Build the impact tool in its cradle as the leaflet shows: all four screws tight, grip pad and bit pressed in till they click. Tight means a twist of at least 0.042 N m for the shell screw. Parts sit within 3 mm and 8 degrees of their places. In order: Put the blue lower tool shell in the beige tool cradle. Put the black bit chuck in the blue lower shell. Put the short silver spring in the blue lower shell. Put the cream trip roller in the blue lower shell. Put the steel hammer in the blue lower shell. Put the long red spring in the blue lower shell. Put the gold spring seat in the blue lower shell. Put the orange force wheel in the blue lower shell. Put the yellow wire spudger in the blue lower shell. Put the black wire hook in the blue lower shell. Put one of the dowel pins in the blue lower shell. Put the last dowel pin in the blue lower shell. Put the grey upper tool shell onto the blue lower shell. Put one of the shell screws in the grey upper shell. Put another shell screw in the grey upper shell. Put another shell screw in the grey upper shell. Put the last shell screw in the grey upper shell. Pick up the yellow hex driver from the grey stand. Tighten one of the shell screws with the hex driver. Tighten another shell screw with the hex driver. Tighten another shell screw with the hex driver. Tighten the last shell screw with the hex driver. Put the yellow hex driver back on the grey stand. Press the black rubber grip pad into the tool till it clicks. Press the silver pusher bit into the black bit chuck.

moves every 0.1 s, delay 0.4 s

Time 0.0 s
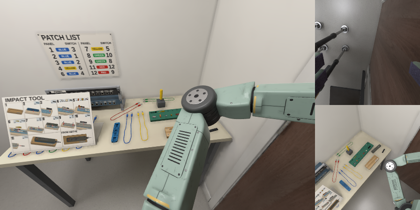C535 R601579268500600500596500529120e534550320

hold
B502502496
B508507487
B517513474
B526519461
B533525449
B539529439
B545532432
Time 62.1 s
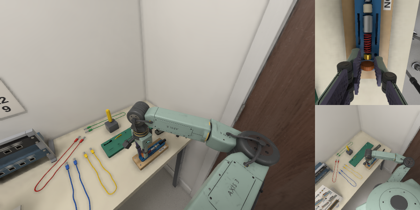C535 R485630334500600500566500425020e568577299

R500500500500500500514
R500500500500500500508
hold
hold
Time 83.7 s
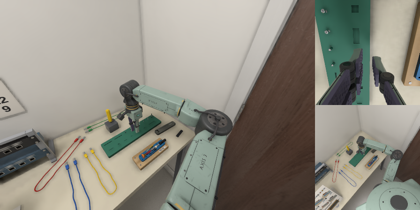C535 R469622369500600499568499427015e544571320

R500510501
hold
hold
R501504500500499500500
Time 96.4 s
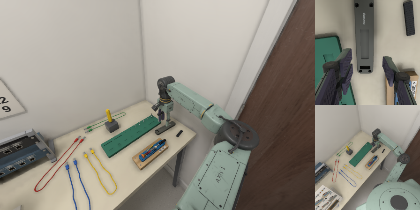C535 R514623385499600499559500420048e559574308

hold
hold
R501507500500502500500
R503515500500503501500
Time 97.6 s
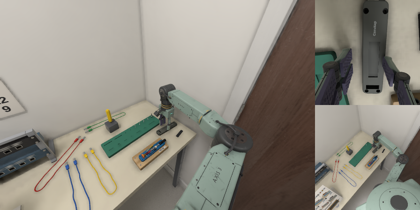C535 R516635388500600500559500419048e560580309

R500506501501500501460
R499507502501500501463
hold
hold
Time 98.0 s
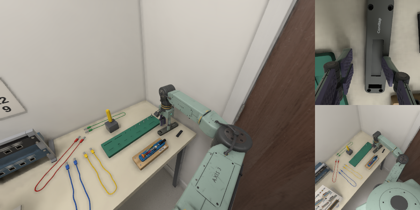C535 R516636387501600499558499419041e559580309

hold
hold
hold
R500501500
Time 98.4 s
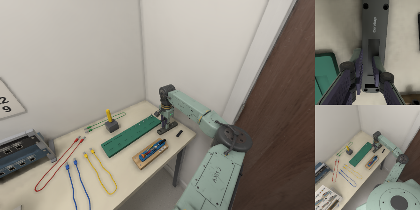C535 R516636388500600500558500419005e560580309

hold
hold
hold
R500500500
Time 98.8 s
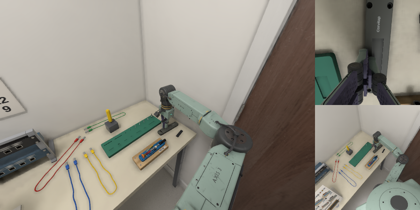C535 R516636388500600500558500419000e560580308

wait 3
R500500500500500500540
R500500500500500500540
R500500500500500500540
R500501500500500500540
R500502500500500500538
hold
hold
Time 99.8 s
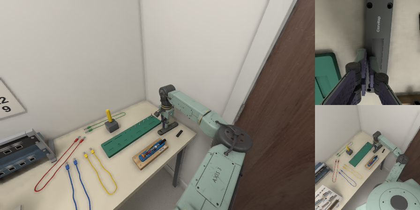C535 R516636388500600500558500419006e560580309

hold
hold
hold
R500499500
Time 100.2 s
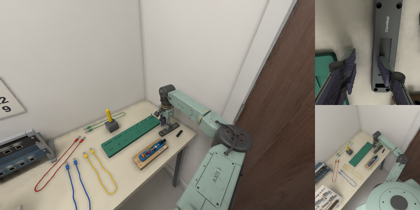C535 R516636388500600500558500419046e560580309

R500493499
R501485499
R501474500
R500468501
R499471500
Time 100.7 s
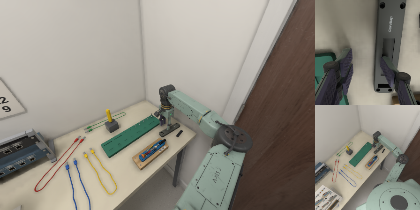C535 R516636388500600500558500419047e560580309

R500480500
R500490500
R500497500
hold
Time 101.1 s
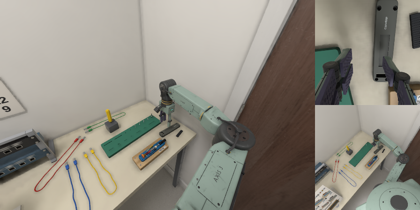C535 R516626387500600500558500419048e559575308

hold
hold
hold
R500501500
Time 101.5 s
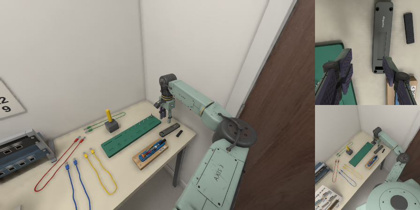C535 R516621387500600500558500419048e559572308

hold
R500501500
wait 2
R501501500
R508507496
R515513491
R518515490
R515512491
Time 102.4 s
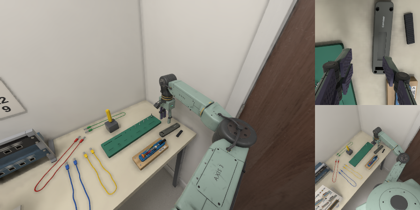C535 R516621387500600500558500419048e559572309

R509508495
hold
R500500500
hold
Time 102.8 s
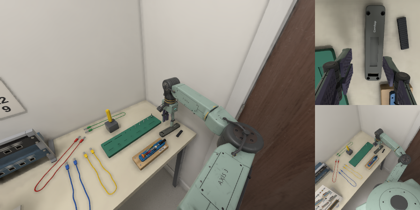C535 R521625385500600500558500419048e563574305

hold
hold
R500508500
R500515500500501500500
R500518500
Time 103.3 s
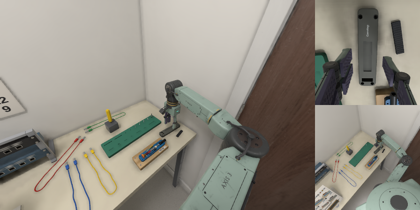C535 R523627383500600500558500419048e564575303

R500517500
R499514500
R500511500
R500506500
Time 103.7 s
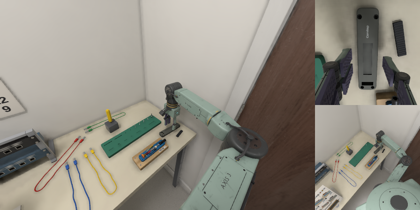C535 R523632383500600500558500418048e565578303

hold
hold
R500500500500500500460
R500500500500500500460
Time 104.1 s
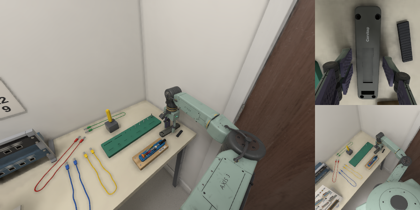C535 R523637383500600500558500418048e565580303

R500500500500500500460
R500500500500500500460
R500500500500500500490
R500500500500500500490
R500500500500500500490
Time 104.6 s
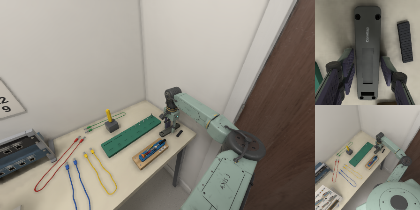C535 R523637383500600500558500418039e565580303

hold
hold
hold
hold
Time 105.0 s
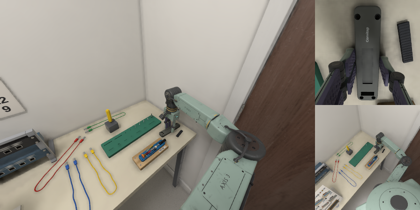C535 R523637383500600500558500418037e565580303

R500488500
R499475498
R495465492
R489464484500499500500
R481475472500498500500
R475489462499497500500
R472497457499497500500
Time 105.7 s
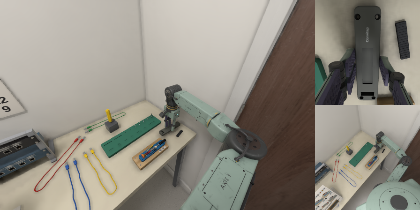C535 R523632383500600500558500418037e565578303

R471498457499497500500e508503490
R471499457499497500500e506502492
R472499458499497500500
R472501458499497501500
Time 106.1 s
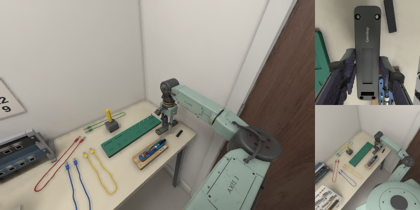C535 R515622372500600501560501420037e567572299

R475504463499498501500
R484511476
R492516489499499500500
R497512497
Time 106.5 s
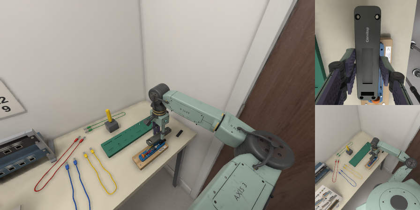C535 R503621354501600501563500423037e570571295

R499505500
hold
hold
hold
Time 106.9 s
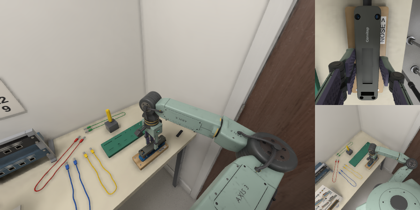C535 R496624343501600501565500424037e571573294

R500502500
R500504500
R500506500
R500506500
R500506500
